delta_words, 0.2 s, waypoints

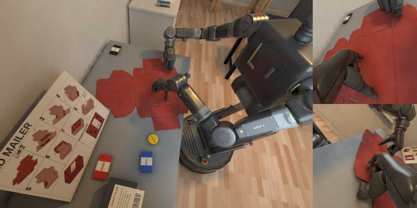R 171 742 799, 1 98 -19, 8 -19 -98, 25, tips 16 19 106, 16 75 107, 6 43 74, -10 41 66, -21 39 60. L 99 731 575, 0 100 0, 64 0 -77, 72, tips 15 13 123, 15 -106 124, 6 -43 75, -10 -40 66, -22 -39 60. Base. Camera 1503, 9 83 55, 99 -10 0

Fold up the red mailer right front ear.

R right 2 near 11 tipaway 0t500500500i500500500m500500500r500500500l500500500 L right 1 down 10 near 1 tipaway 0 close 15t502490503i501499500m500500500r500500500l500500500 B500500500
